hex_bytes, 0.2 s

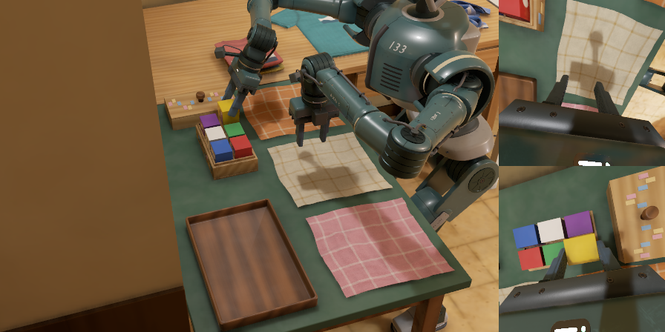R -83 952 1422, -44 89 -13, -29 0 96, 54. L 124 933 1241, -3 100 8, 96 1 29, 49. Base. Camera 1062, -2 63 77, 100 3 0

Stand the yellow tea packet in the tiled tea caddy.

7D380283D8008008008568008008008008008008D2800800800
